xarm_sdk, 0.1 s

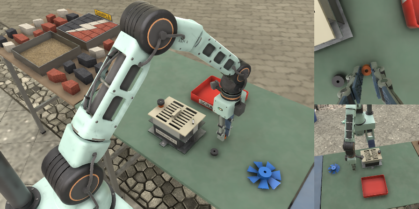R 537 -108 45, -1 1 -100, 100 -9 -1, 19. Base. Camera -88 -404 812, 52 52 -68, 67 -74 -6
arm.set_servo_cartesian([537.0, -108.4, 44.7, -179.5, -0.3, 84.9])
arm.set_gripper_position(115)
base.move(0.0, 0.0, 0.0)

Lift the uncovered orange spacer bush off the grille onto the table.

arm.set_servo_cartesian([537.4, -109.8, 24.7, -180.3, 0.0, 82.4])
arm.set_gripper_position(56)
